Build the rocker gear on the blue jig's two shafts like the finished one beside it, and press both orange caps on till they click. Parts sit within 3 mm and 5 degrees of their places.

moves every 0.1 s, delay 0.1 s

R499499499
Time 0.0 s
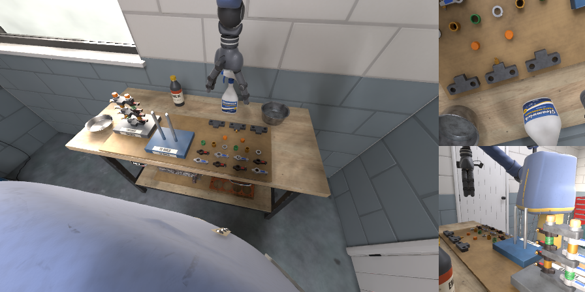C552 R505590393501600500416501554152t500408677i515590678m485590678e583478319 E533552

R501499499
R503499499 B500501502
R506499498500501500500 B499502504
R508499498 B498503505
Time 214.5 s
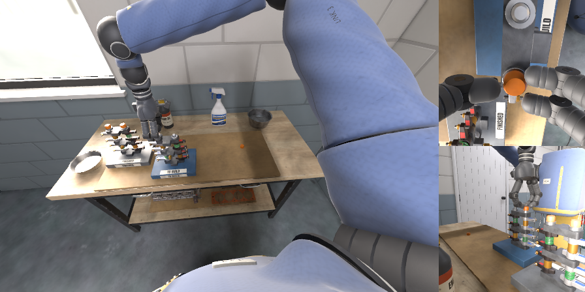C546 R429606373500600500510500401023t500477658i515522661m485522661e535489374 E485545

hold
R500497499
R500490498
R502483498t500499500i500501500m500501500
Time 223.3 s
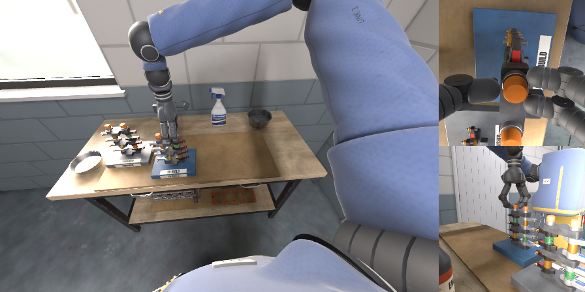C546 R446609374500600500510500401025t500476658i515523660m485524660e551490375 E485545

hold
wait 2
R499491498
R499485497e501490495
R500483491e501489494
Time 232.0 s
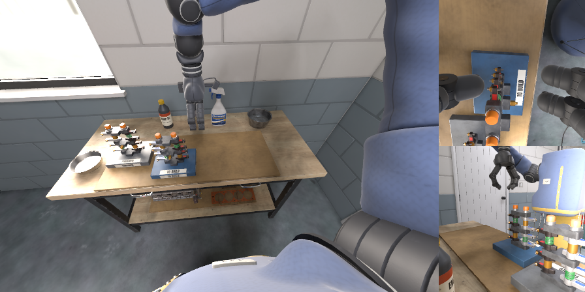C546 R475586369500600500510500401054t500461663i515538665m485538665e581469359 E485545

hold
hold
hold
hold
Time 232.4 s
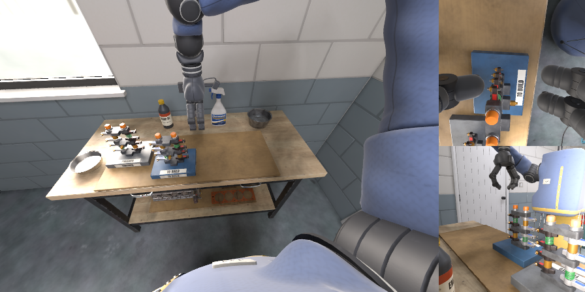C546 R475586369500600500510500401054t500461663i515538666m485538665e581469359 E485545

done
